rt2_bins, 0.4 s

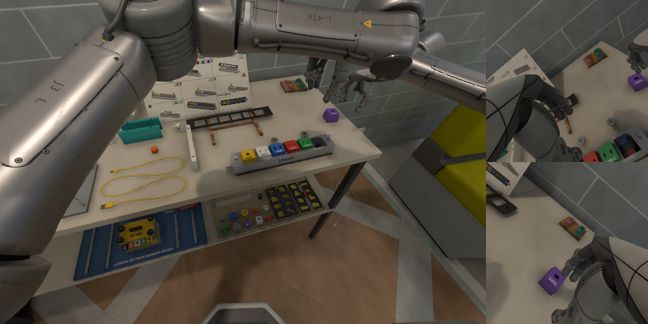R 751 -402 959, -1 1 -100, 95 32 -1, 52, tips 13 17 134, 25 85 135, 6 85 135, -11 43 71. L 619 -222 1089, 0 1 -100, -96 -26 -1, 51, tips 13 -17 134, 25 -84 136, 7 -85 136, -11 -43 71. Base. Camera 135 -6 1366, 66 -2 -75, -3 -100 0

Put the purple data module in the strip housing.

0 168 144 119 128 127 84 127 128 128 128 128 128 128 128 128 128 128 128 128 128 128 128 128 128 128 129 128 128 128 128 128 128 128 128 128 128 128 128 128 128 128
